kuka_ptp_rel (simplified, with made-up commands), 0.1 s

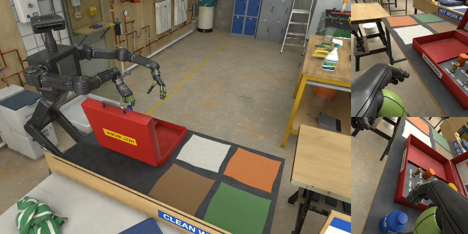R joints 87 2 -97 87 53 -97 112, 502 51 113, 0 1 -100, 90 -43 0, 57, tips 15 11 125, 23 83 125, 6 83 125, -10 40 66, -22 39 59. L joints 77 39 -81 55 121 -50 -5, 642 189 129, -19 -58 -79, -96 29 2, 96, tips 15 12 123, 21 -106 124, 4 -106 125, -13 -107 122, -28 -104 102. Torso joints 406. Base. Camera 1242 -1271 996, -24 79 -56, 95 30 1

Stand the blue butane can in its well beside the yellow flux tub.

R: PTP_REL {A1 -0.38, A2 -0.05, A3 -0.22, A4 -0.18, A5 -0.35, A6 0.25, A7 0.09}
R: GRIP(57.6)
